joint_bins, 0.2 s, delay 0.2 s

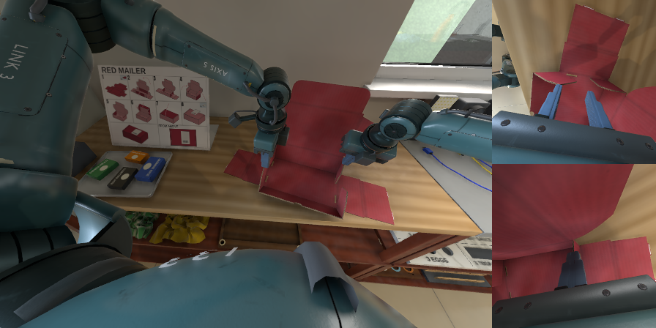R joints 96 38 -100 98 76 -67 64, 556 -139 87, 39 9 -92, 2 -100 -9, 0. L joints 123 24 -124 106 -74 62 -18, 454 92 116, 16 -1 -99, 99 0 16, 42. Torso joints 368. Base. Head 21 46. Camera 103 29 447, 65 24 -72, 35 -94 0

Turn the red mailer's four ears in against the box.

127 129 128 132 126 128 131 0 124 128 126 128 123 124 127 97 128 128 128 128 128 128
